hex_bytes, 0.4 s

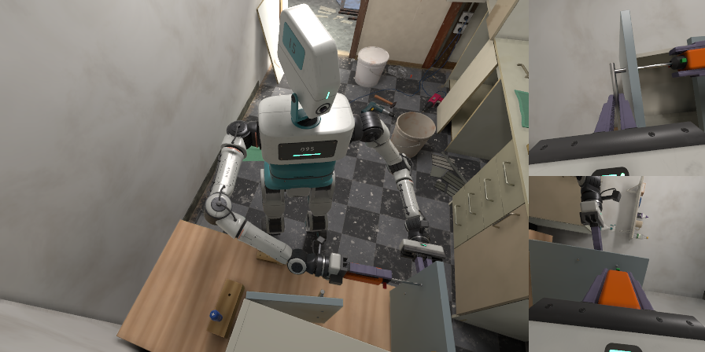R 308 863 205, 98 0 -20, 0 -100 2, 42. L 457 930 180, -23 -25 -94, -97 -1 24, 11. Base. Camera 1187, -5 83 56, 100 6 0

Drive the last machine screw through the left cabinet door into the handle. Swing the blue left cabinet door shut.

7F97FC7E77FF7F37F9C077F67D57F78147F680DFFF800800800
